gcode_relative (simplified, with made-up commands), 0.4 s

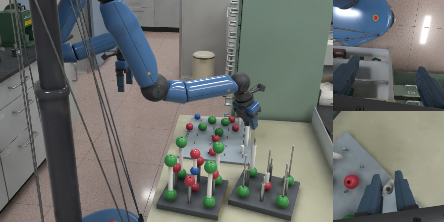R 623 -180 76, 40 19 -90, 43 -90 0, 23. L 196 216 148, 0 0 -100, 54 84 0, 94. Base. Camera -114 -1432 761, 27 87 -41, 96 -29 0

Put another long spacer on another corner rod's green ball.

T1 G91 G1 X0.0 Y0.0 Z0.0 A0.0 B0.0 C0.0 S8.8
